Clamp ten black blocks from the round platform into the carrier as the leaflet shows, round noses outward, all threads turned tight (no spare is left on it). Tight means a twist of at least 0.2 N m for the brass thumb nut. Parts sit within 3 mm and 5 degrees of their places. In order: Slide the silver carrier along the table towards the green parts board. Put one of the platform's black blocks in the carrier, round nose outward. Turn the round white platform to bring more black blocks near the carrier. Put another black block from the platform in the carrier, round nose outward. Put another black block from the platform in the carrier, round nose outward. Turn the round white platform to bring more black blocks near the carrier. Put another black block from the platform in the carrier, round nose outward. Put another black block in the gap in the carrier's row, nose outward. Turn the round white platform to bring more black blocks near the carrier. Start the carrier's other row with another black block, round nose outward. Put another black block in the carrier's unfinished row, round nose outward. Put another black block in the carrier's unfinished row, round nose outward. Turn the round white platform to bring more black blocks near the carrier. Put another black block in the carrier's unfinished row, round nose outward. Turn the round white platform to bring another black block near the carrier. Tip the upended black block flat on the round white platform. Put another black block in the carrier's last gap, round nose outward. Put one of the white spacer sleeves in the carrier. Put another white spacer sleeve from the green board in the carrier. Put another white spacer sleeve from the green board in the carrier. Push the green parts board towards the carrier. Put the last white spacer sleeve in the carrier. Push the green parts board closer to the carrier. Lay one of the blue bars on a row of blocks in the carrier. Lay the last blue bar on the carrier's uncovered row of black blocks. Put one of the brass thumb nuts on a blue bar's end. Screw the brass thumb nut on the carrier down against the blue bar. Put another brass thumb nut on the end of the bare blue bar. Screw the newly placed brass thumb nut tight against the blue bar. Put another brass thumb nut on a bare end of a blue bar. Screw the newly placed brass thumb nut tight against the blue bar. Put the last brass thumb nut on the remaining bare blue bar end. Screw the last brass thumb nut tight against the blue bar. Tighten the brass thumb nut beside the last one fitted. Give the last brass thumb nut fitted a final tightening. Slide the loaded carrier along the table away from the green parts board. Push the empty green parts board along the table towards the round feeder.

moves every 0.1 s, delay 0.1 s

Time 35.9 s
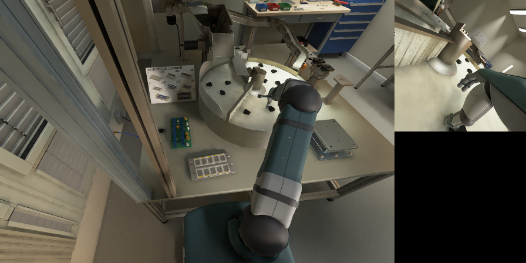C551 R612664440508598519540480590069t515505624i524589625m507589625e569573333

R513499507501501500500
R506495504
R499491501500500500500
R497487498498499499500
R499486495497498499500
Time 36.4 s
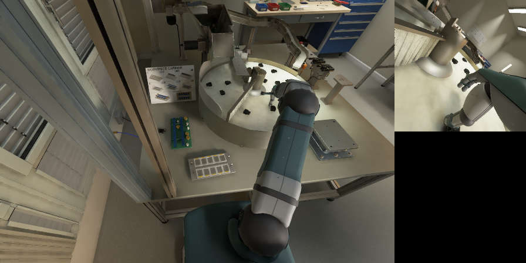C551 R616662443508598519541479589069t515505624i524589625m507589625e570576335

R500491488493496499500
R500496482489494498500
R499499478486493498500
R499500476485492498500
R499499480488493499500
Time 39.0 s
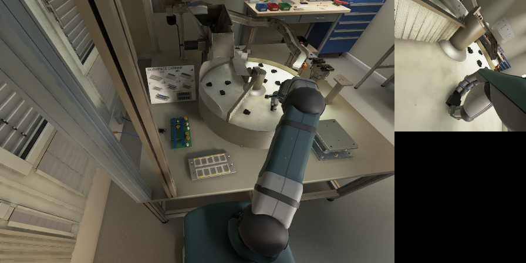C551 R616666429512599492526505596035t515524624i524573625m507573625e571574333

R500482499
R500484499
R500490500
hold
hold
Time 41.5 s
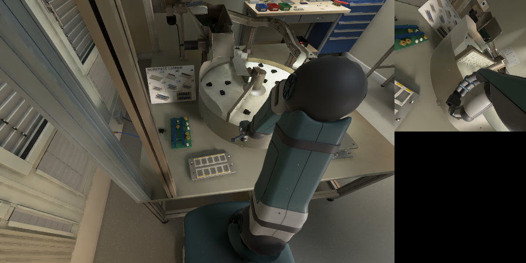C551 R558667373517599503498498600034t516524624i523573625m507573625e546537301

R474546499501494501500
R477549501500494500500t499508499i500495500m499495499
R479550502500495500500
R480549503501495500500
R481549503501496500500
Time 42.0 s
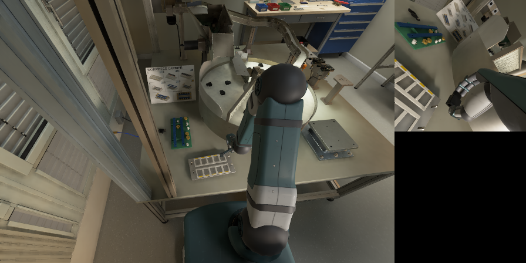C551 R546693372516599505487497599034t515523624i524572626m506572625e544552323

R484547503501496500500
R487543502500497500500
R491533501
R495524500501499500500t501509498i500497499m500496499
R498513500
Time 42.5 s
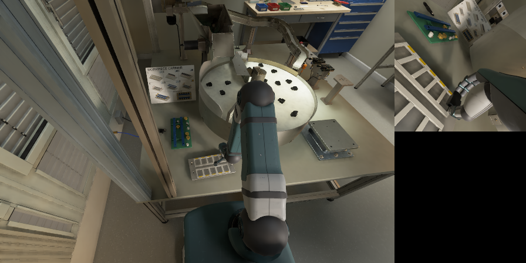C551 R540715374516599506482497598034t514523624i524572626m506572625e540574340

R499504500500500500500
hold
R500499500
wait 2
R500501500
R501503501501501501500
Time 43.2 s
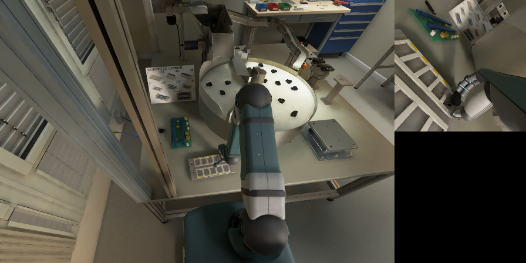C551 R539717374516599507481496598034t515524624i524573625m506573625e540577342

R501504501502502501500
R501504500
R500503500500500500500
R498502500
R498502499500499500500
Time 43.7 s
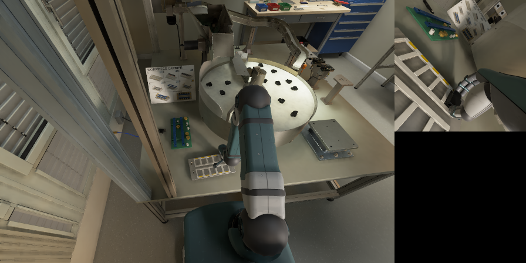C551 R540718374515599508483495598034t515524624i524573625m506573625e540579343

R498502499
R499502499t502508498i499495499
hold
R500502499
R501502499
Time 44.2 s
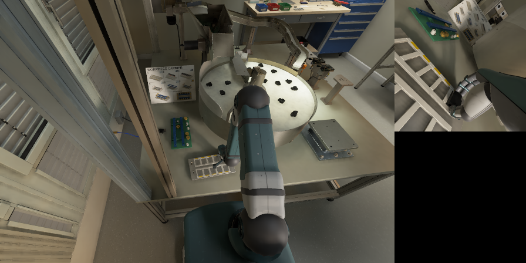C551 R539719374515599508482495598034t515524624i524573625m506573625e540580343

hold
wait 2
Rt500504500i500497500m500498500
R500500500t499500500i500499500m500499500
R500499500t500498500i500502500m500502500
R500497500t500496500i500504500m500504500
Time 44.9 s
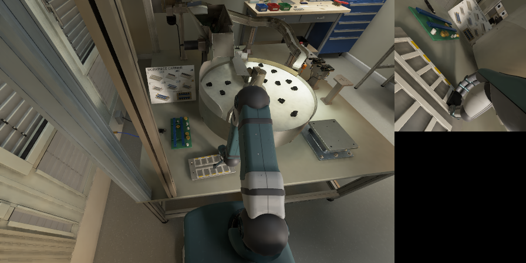C551 R539719374515599508482495598035t516523624i524573626m506573625e540580343

R500487500t500489500i500511500m500511500
R502475500500501500500t500482501i500515500m500515500
R506461499501502500500t500485501i500512500
R509452497501503500500i500506500
R511447496501504501500m500502500
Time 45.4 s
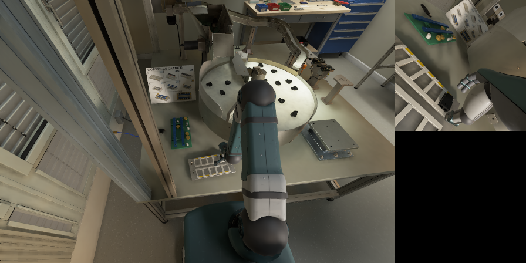C551 R540709374515599508483494598065t516507625i524588626m506588625e541570338

R513446496500504501500
R514446496500504500500
R514447496501504500500
R514447496501505501500
R515447497501505501500
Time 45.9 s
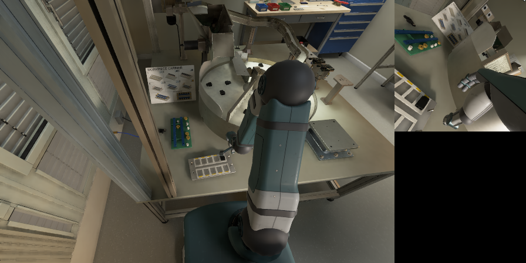C551 R546681371515599509491492599070t516504625i524589626m506590625e543545315

R516447499501505500500
R519449502502506501500
R525454510504508502500
R530462519506511502500
R535476529508512503500
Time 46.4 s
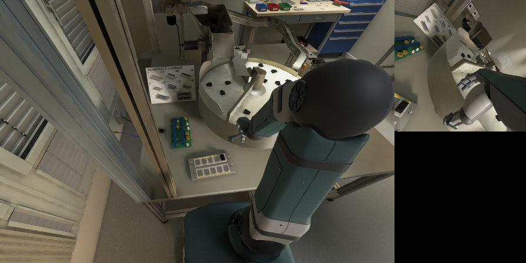C551 R555654373514598512502488599070t516504625i524589626m506590625e543532289

R538489535510512503500
R536498540511511503500
R530503543511509503500
R514508545509505503500
R499513545507500502500
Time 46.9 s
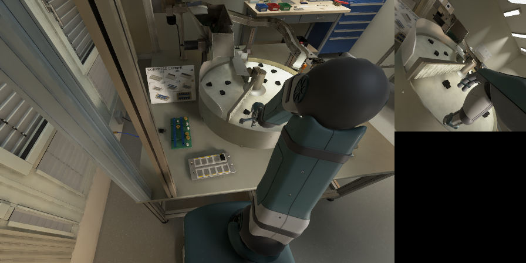C551 R572647391511596526523472593070t516504625i524589626m506590625e548536297

R491518536505498501500
R490521525504498501500
R493524513
R497525505
R499525501
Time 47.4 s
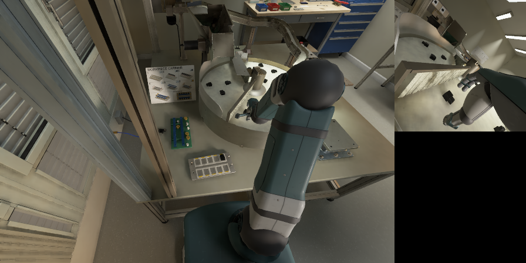C551 R571656408508594533523466591070t516504625i524589626m506590625e551545313

R500522499
R506514497500501500500
R515509494500503500500t499500500
R529509492500506500500
R542508489500508499500t495497500
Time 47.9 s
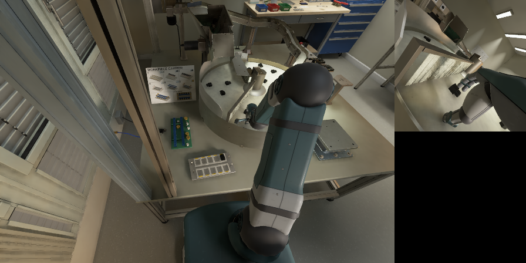C551 R573664407508594533525466591068t519507625i524589626m506590625e553549319

R550508489501509499500t493497499
R552508491501510499500t493497499
R553509494501510499500t494497499
R554508496501509498500
R555508498501509498500
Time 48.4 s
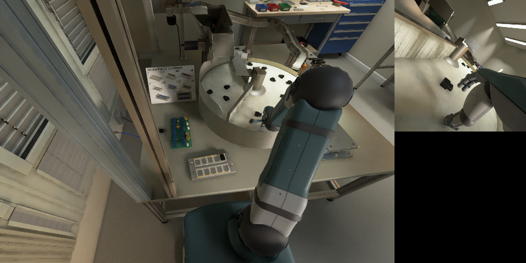C551 R596664402513594530540467586070t514505624i524589626m506590625e562550317

R554508501501508499500
R553508504501508499500t500497501
R553508507501507499500t502497501
R553508510501507499500
R552508513502506499500t503496501
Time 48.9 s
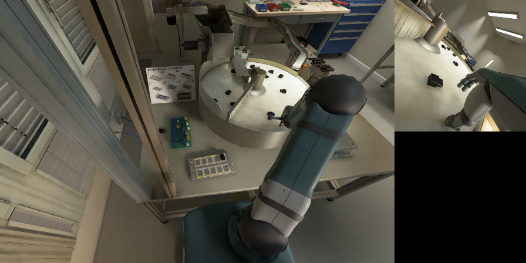C551 R623664403517595527552467579069t512505624i524589626m506590625e572555317

R550508516502505498500t503497501
R549509519501504498500t504497501
R548509522501504499500t504497500
R546510525501503499500
R541509526502503499500t503498500
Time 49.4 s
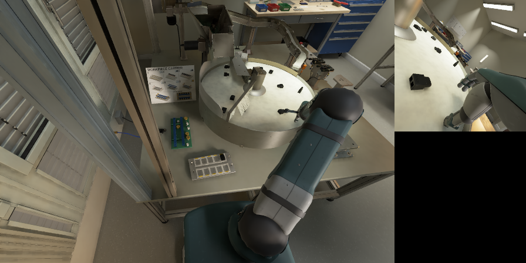C551 R649663412520595526558468575071t514503625i524589626m506590625e583567322

R535509525t503499500
R524507518t503500500
R514503510t504500500
R506491505
R502477502
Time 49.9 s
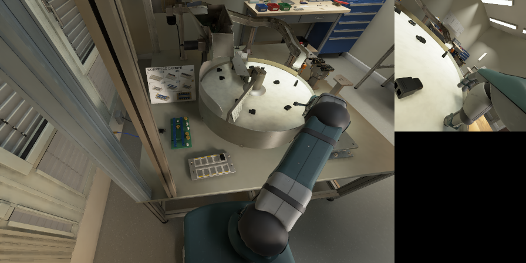C551 R663663422521595525560468573070t515504625i524589626m506590625e589581326

R501469500t500500499
R501474498t498501500
R501485499
R501495500500500500500t498501500
hold
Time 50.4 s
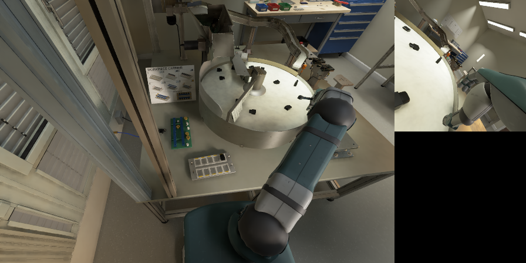C551 R664652422522594526560466572071t516504625i524589626m506590625e587576324

hold
R494503507498499501500
R487508515496497503500
R480512522495496504500
R477514525494495505500
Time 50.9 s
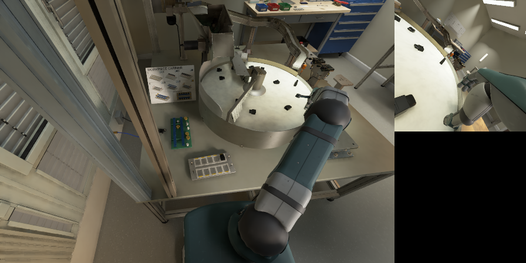C551 R661654426518595523559470575070t515504624i524589626m506589625e587578325

R480512522494496504500
R485509517496497503500
R492504509
hold
R499499500500500500500
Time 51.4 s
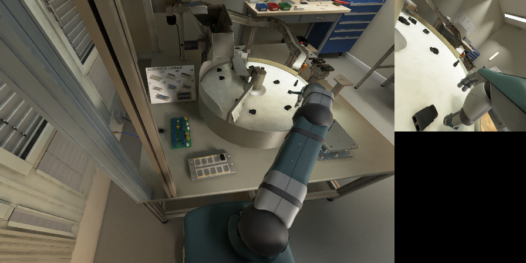C551 R653659434512598517556479580070t515504624i524589626m506590625e585587331

hold
hold
R499507499
R498513499
R497514502500499500500
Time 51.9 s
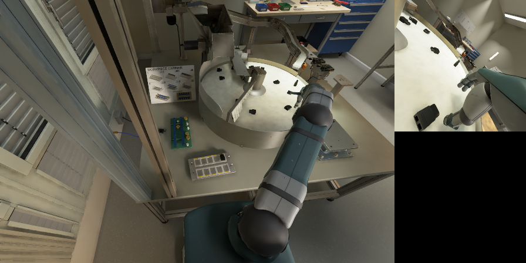C551 R653660434512598517556479580070t515504624i524589626m506589625e585587331

R497511507
R497506512500499500500
R498502515500499500500
R499498512
R500496507
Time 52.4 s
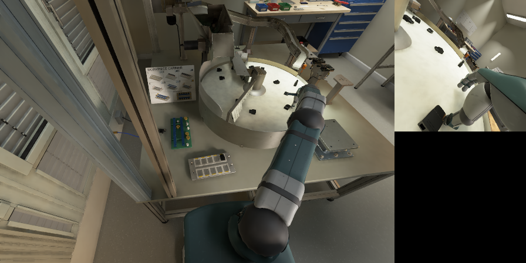C551 R651664439511598517555479581070t515504624i524589626m506590625e585595334

R500489502500500500500
R499484499499500501500
R494486495497501504500
R487493491495503507500
R481498486493504511500
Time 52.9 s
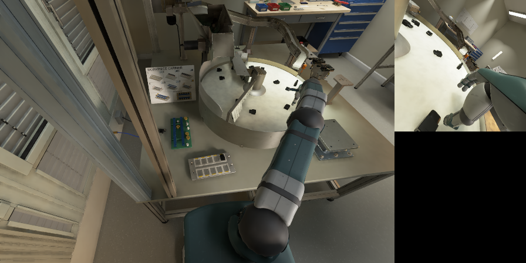C551 R650659439508599514556484581070t515504624i524589626m506590625e585595334

R478499484491505513500
R481499486492505511500
R486500490494504508500
R493500495
R497500498
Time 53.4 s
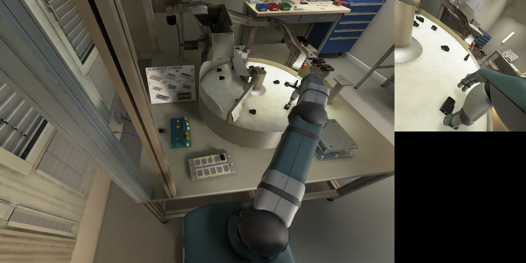C551 R640659432491600503564504577070t515504624i524589626m506589625e582588333

R499500500499500501500
R500500500
hold
R500501500t500505500i500495500m500494500
R500507499501502501500i500490500m500490500
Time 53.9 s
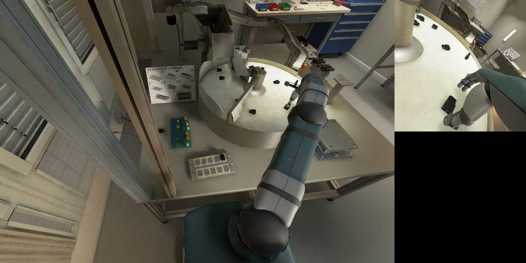C551 R639659432490599501564505577070t515505624i524589626m506589625e582588333

R500514499502503501500t500505500m500495500
R500518499501502501500t500505500i500496500m500495500
R500516499t500505500i500498500
R500510500
Rt500503500i500497500m500498500
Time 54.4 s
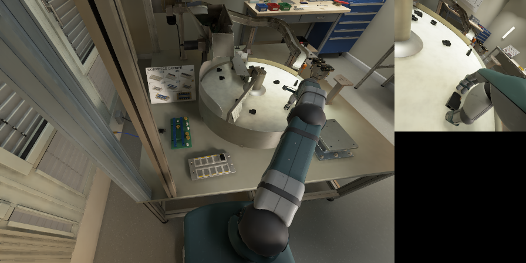C551 R639666431489599503566505575053t515512624i524580626m506580625e583590334

Rt500499500i500499500m500499500
Rt500501500
Rt500505500i500494500m500494500
Rt500512500i500488500m500488500
Rt500512500m500488500
Rt500509500m500494500
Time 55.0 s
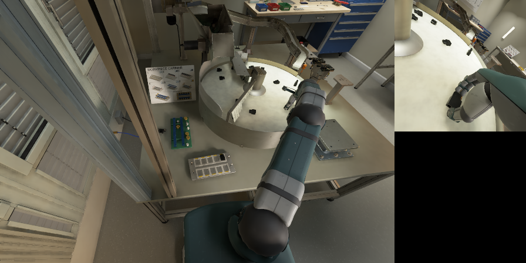C551 R639666432489599503566505575036t515520624i524571626m506572626e583590334

Rt500501499i500498499m500499499
Rt500505499i500496499m500498499
Rt501509498i499494498m500496498
Rt501511498m500495498
R500499499t501512498i499493499m500494499
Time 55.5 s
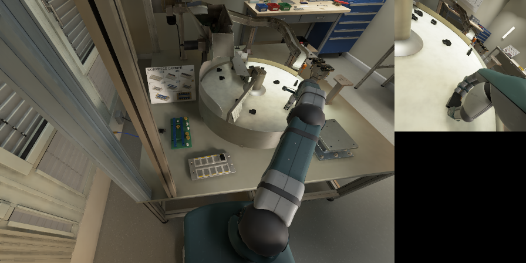C551 R639666432489599503566505575034t515520624i524569625m506570625e583590334

R500492500m500495499
R500485500
R500482500
R500483500
R500490500
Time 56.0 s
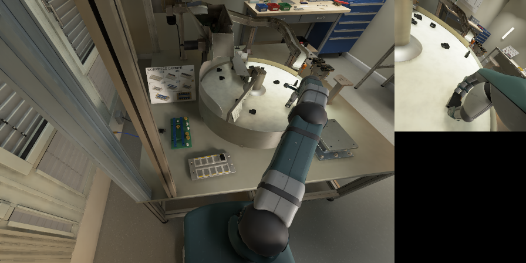C551 R639660432489599503566505575034t515520624i524569626m506569626e582588333

hold
hold
R500499500
hold
hold
R490499493
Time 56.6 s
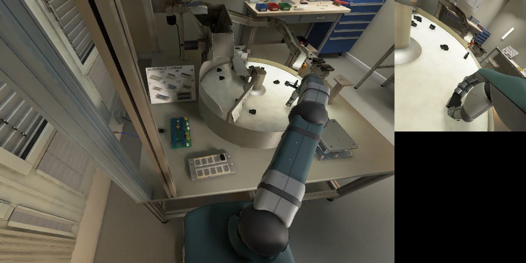C551 R639658432489599503566505575034t515520624i524569626m506569626e582587333

R479498485501499500500
R467496476501498500500
R460496470500497500500
R457496467500496500500
R456496467500496500500
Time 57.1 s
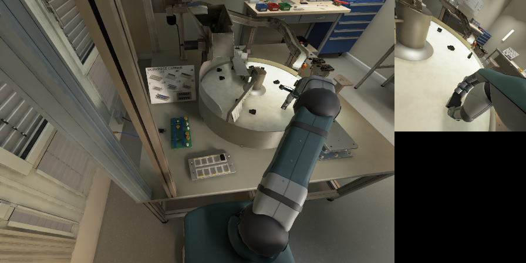C551 R627657423489599504564504577034t515520624i524569626m506569626e576569327

R454495467500496500500
R454496468499495500500
R455496468499495500500
R455496468500495500500
R454496468500495500500
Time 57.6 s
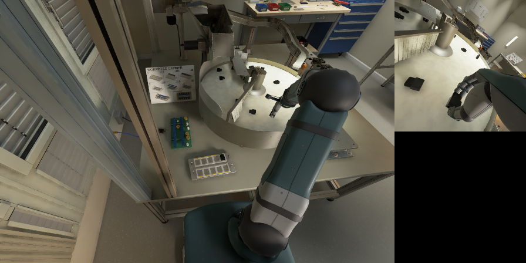C551 R604655405490599504558502582034t515520624i524569626m506569626e564549315

R454496468499494500500
R454496469499494500500
R454497469500494501500
R453500470500493501500
R452503472500492500500
